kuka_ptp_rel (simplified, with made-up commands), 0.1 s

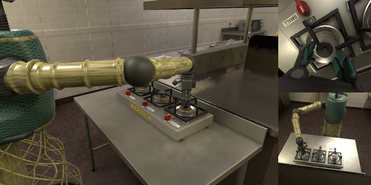R joints 95 30 75 71 -83 -80 -109, 930 -178 972, 1 -1 -100, 52 86 0, 63. Torso joints 704. Base. Camera 326 -1075 1475, 30 87 -38, 94 -33 -3

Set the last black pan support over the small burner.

PTP_REL {A1 -0.17, A2 -0.14, A3 -0.16, A4 -0.24, A5 0.00, A6 0.25, A7 -0.09}
GRIP(51.3)
